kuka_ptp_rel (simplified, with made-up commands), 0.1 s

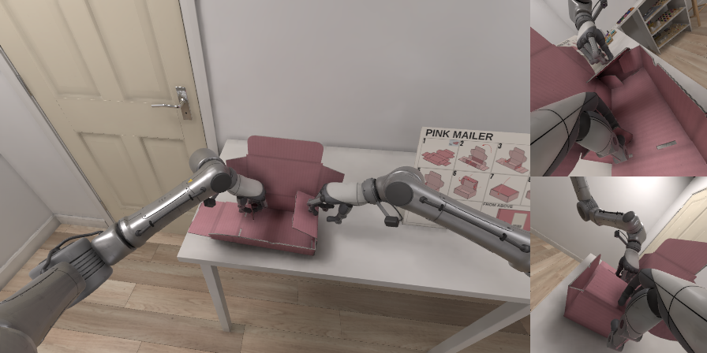R joints 45 50 -52 108 90 -44 -32, 601 -88 82, 7 28 -96, 17 94 29, 14, tips 16 29 122, 18 71 122, 7 47 80, -11 44 71. L joints 35 34 -36 101 62 -70 -32, 637 117 33, 14 2 -99, -21 98 -1, 0, tips 18 -41 122, 20 -56 121, 7 -49 66, -11 -47 60. Torso joints 788. Base. Camera 136 9 644, 73 10 -67, 13 -99 0

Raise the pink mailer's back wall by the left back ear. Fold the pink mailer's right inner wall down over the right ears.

R: GRIP(25.5)
